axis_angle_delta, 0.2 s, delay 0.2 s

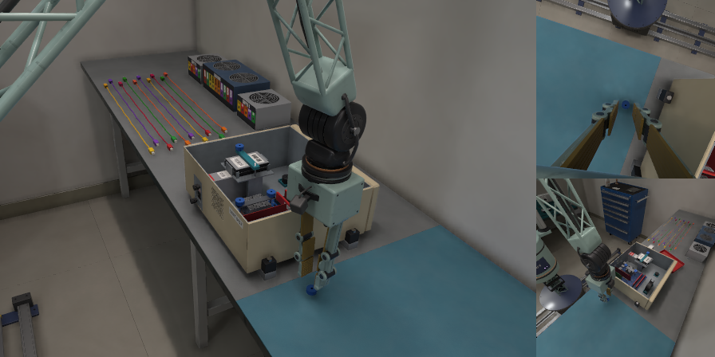R 738 138 863, 1 0 -100, -17 99 -1, 36. Base. Camera 283 -414 1512, 44 73 -52, 87 -49 5

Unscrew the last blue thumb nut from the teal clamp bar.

position: 0.1 0.5 9.2; rotation: 0.01 0.01 -1.00 17.6; gripper: 3.6
